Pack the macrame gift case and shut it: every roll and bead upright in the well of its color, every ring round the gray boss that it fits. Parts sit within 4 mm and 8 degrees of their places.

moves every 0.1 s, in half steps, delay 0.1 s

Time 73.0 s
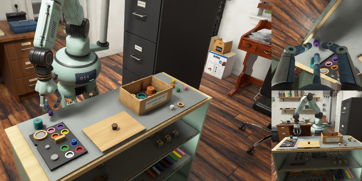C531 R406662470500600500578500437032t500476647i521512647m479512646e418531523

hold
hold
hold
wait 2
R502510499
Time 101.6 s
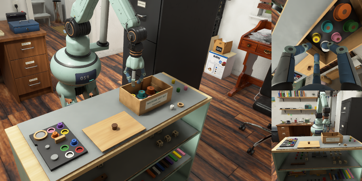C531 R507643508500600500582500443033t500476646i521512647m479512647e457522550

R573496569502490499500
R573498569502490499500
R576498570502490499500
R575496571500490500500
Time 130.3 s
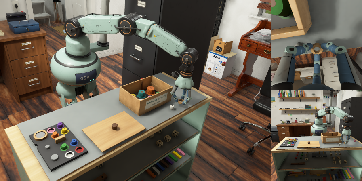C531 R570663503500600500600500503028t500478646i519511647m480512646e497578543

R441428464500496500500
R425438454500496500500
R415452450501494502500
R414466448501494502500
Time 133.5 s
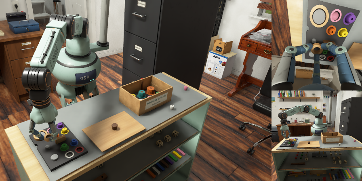C531 R422660413500600501593499536028t500478646i518511646m480511646e422577498

R495526496
R499514498
R500504500
hold
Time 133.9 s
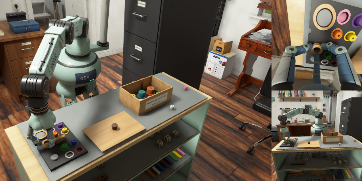C531 R421663413500600500593500536028t500478646i518511646m480511646e421579497

hold
hold
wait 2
R500510500
R500520500
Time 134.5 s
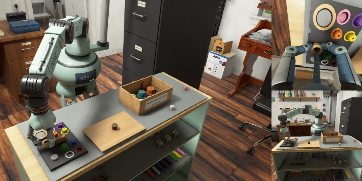C531 R421664413500600500593500536028t500478646i518511646m480511646e421579497

R500524500
R500520500t500506498i490495496m510495496
R500514500t500502499i497498499m503498499
R500506500t500499500i501501500m499500500
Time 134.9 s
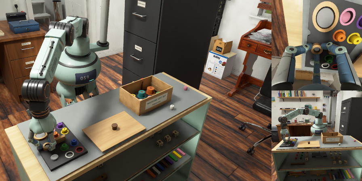C531 R421668413500600500593500536029t500478646i519511647m480512646e421581497

Rt500497500i503502500m497502500
Rt500495500i504503500m496503500
Rt500494500i506503500m496503500
Rt500496500i504502500
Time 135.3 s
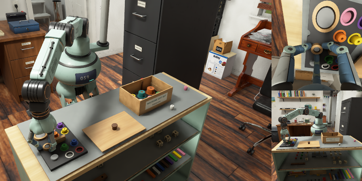C531 R421668413500600500593500536039t500472646i523514647m476514647e421581497

R500498500m499500500
R500488500
R500476500
R502462503500502500500
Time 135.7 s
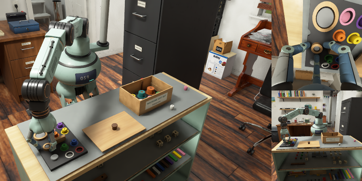C531 R421666413500600500593500536042t500471646i525515647m475514647e421580497

R507450507500506500500t500505500i496498500m504498500
R519446514500510500500
R531448525503514501500t500501500i497498499m502499499
R546454537503518501500t500504498i493496497m507496497
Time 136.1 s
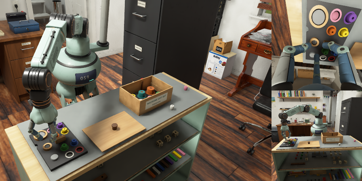C531 R425655416500600500596500530035t500475646i522513647m478513646e424569500

R557462547501522502500t500502499i497498499m503498499
R564472554501524502500t500506498i494497498m506497498
R571478559503526501500t500507498i492495497m508495497
R574484559503526501500t500507498
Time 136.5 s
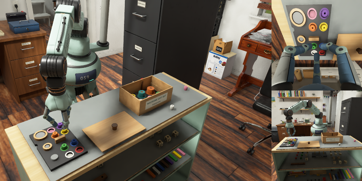C531 R439648427499600501599501512021t500480644i515509644m484509644e431553508

R573490558503526501500t500495503i506503503m495503503
R574492559503528501500t500493503
R572494560504528500500
R572496560504528500500
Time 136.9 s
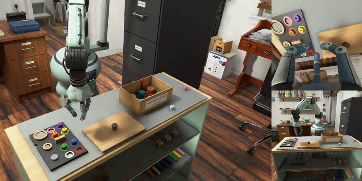C531 R455646440498600503600502491030t500476646i520511647m480511646e439545515

R574498559503530501500i501501500
R574496559503532501500m499501500
R574496559503530498500
R575496561503532498500
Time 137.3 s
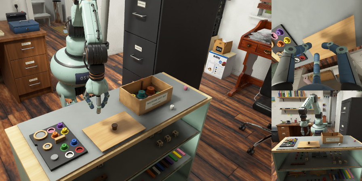C531 R471646453499600505595502469033t500476647i521512647m479512647e446539522

R574496559503532501500
R571496559503532501500
R572496560503532498500
R571496559503532498500
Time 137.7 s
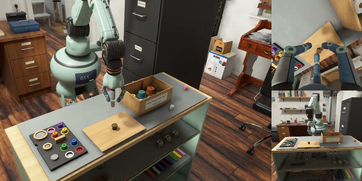C531 R486645466500600506585503447033t500476647i521512647m479512647e452536528

R571496559503532498500
R570496557504532500500
R565496553504530500500
R559496547503526498500
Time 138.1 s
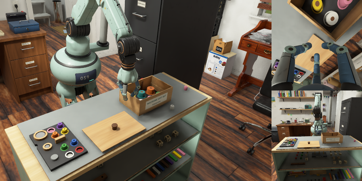C531 R502644479502600508570505429033t500476647i521512647m479512647e458534533

R548498538502522499500
R536498529502518499500
R523498521502512499500
R511498510
